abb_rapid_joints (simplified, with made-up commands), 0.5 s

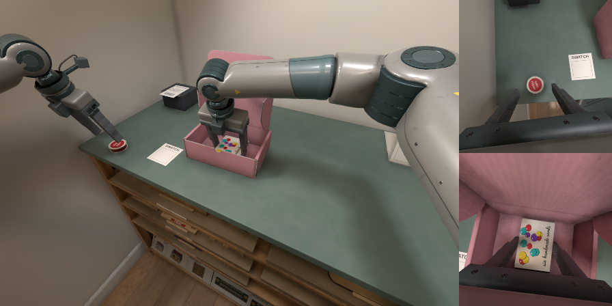R joints 104 -2 -98 85 -93 85 -81, 626 124 22, 30 -6 -95, -21 -98 0, 88. L joints 100 80 -83 109 92 -88 17, 554 508 69, 30 -7 -95, -21 -98 1, 86. Torso joints 549. Base. Head 12 40. Camera 138 21 424, 75 16 -65, 21 -98 0
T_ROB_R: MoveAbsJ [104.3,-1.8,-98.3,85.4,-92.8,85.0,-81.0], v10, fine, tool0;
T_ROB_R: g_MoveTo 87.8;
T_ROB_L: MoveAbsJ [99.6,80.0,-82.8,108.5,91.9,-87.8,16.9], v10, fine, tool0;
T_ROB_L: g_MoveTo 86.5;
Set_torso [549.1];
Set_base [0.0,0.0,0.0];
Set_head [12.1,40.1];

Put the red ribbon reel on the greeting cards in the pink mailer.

T_ROB_R: MoveAbsJ [104.2,-1.9,-98.4,85.2,-92.8,85.0,-81.1], v10, fine, tool0;
T_ROB_R: g_MoveTo 101.8;
Set_base [0.0,0.1,0.0];
